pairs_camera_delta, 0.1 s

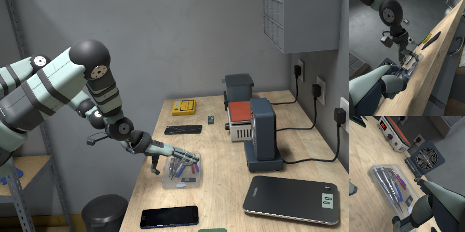R -15 165 1072, 25 90 36, 97 -26 0, 81, tips 13 3 98, 22 121 81, 4 129 86, -14 121 83. L -119 137 1182, 49 87 5, -67 34 66, 0, tips 27 -65 79, 24 -92 102, 4 -33 54, -8 -32 50. Camera 565, -11 -93 -36

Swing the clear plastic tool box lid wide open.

R: position x=+1 y=+12 z=+4 rotation rx=+0.2 ry=+0.1 rz=-0.4 thumb thumb_x=+0 thumb_y=+1 thumb_z=-1 index index_x=+0 index_y=+0 index_z=+1 ring ring_x=-1 ring_y=+3 ring_z=-4 | L: position x=+0 y=+0 z=+0 thumb thumb_x=+1 thumb_y=+0 thumb_z=+0 middle middle_x=+0 middle_y=+0 middle_z=+0 ring ring_x=+0 ring_y=+0 ring_z=+0
